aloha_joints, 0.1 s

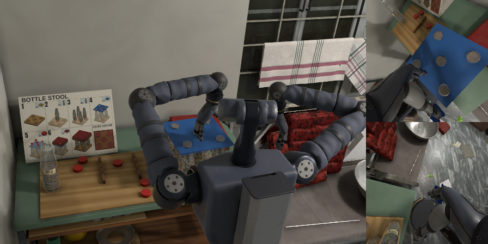R joints 149 66 -127 127 116 -98 167, 363 -276 272, 19 47 -86, -33 -80 -51, 96, tips 15 -12 123, 21 106 124, 4 106 126, -12 107 122, -28 104 102. L joints 119 8 -94 90 116 -97 160, 427 -63 302, -10 -48 -87, -18 -85 49, 96, tips 15 12 123, 21 -101 126, 4 -106 125, -13 -107 122, -28 -105 102. Torso joints 652. Base. Camera -925 558 1255, 80 -29 -53, -31 -95 5
[2.073, 0.131, -1.634, 1.574, 2.027, -1.700, 2.784, 1.00, 0.015, 0.012, 0.123, 0.021, -0.101, 0.126, 0.004, -0.106, 0.125, -0.013, -0.107, 0.122, -0.028, -0.105, 0.102, 2.594, 1.152, -2.225, 2.224, 2.027, -1.714, 2.906, 1.00, 0.015, -0.012, 0.123, 0.021, 0.106, 0.124, 0.004, 0.106, 0.126, -0.012, 0.107, 0.122, -0.028, 0.104, 0.102, 0.652, 0.000, 0.000, 0.000]

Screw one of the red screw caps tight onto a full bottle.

[2.075, 0.133, -1.633, 1.580, 2.029, -1.700, 2.788, 1.00, 0.015, 0.012, 0.123, 0.021, -0.105, 0.124, 0.004, -0.106, 0.125, -0.013, -0.106, 0.122, -0.028, -0.104, 0.102, 2.598, 1.154, -2.224, 2.229, 2.030, -1.716, 2.910, 1.00, 0.015, -0.012, 0.123, 0.021, 0.106, 0.124, 0.004, 0.106, 0.126, -0.012, 0.107, 0.122, -0.028, 0.104, 0.102, 0.652, 0.001, 0.000, 0.001]
